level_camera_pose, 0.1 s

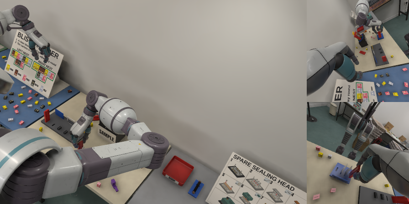R -186 1167 939, -1 100 -2, -66 -2 -75, 12, tips 21 36 153, 23 81 154, 9 56 79. L -475 946 1324, 0 100 0, -96 0 29, 16, tips 22 -32 153, 23 -84 154, 9 -54 93. Base. Camera 1274, 11 66 75, 99 -17 0
R454792485499600498434498425012t500500500i500500500m500500500 L381737581500600500404500529016t500500500i500500500m500500500 B500500500

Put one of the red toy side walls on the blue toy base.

R454792485499600498433497426000t501512497i501489497 L381737581500600500404500529017t500501500
